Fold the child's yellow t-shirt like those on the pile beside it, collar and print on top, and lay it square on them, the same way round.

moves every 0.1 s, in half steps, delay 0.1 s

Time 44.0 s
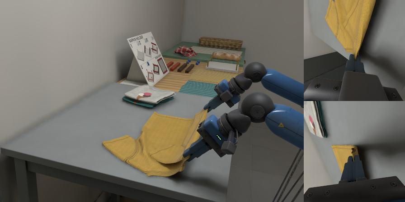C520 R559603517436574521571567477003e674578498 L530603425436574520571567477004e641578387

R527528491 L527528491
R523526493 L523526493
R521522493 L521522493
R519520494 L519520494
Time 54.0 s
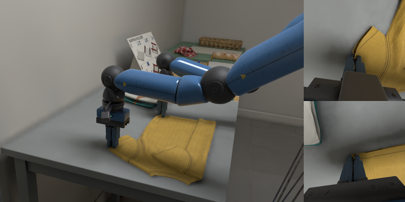C520 R516618530500600500595500469003e593568512 L474618462500600500595500469008e545550428

hold
R500506500 L500510500500500500495
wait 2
R498508501 L500508500
hold
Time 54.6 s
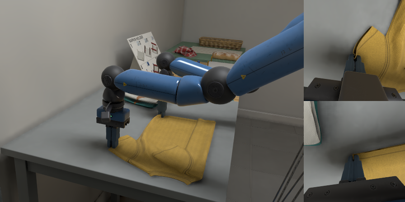C520 R516618530500600500595500469003e593568512 L474618462500600501595500469003e546550428

hold
hold
R500506500
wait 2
R500502500501500502500 L500498500499500503500
R500498500500500506500 L500486500500500506500
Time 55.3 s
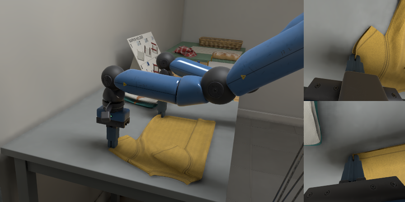C520 R516618530500600500595500469003e593568512 L474618462500600500595500469003e546550428

R500492500501500510500 L502474499502500508500
R504490501504500511500 L505468496503500510500
R504488499504500511500 L509464495504500511500
R504486499504500513500 L511462496504500513500
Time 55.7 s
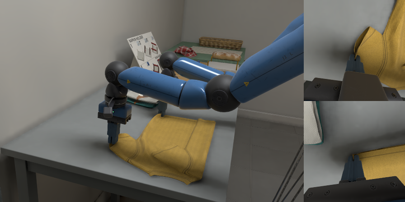C520 R516616530493600502595507469003e597571511 L474613462494600502595506469002e550556426

R506486498504500513500 L515462495504500513500
R506486498504500513500 L519462494504500513500
R508486498505500515500 L525460492505500515500
R511486496506500517500 L530458490505500515500
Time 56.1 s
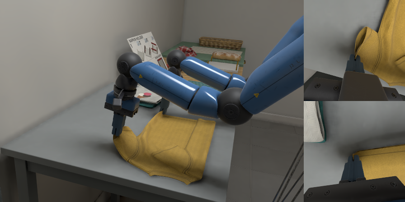C520 R517613530483598505594517470003e602574510 L477604460484598505594517470002e558563423

R511484496506500517500 L536460488505500515500
R514484498506500517500 L541462489506500517500
R516488497506500517500 L546464487506500517500
R517488494506500517500 L549468484505500515500
